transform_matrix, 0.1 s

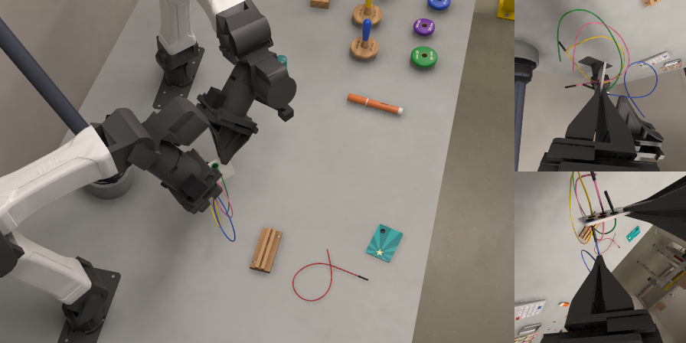R 256 -98 198, 50 15 -85, 55 71 44, 1. L 266 -22 180, -37 -63 -68, 65 -70 29, 2. Camera 544 -771 1278, -16 55 -82, 97 23 -4
right matrix: -0.672 0.548 0.499 0.256 0.689 0.710 0.148 -0.098 -0.273 0.443 -0.854 0.198; gripper: 0.001
left matrix: 0.659 0.654 -0.372 0.266 0.338 -0.699 -0.629 -0.022 -0.672 0.289 -0.682 0.180; gripper: 0.002

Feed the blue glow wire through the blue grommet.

right matrix: -0.672 0.548 0.499 0.256 0.689 0.710 0.148 -0.098 -0.273 0.443 -0.854 0.197; gripper: 0.000
left matrix: 0.658 0.654 -0.372 0.266 0.340 -0.699 -0.629 -0.022 -0.671 0.287 -0.683 0.180; gripper: 0.000
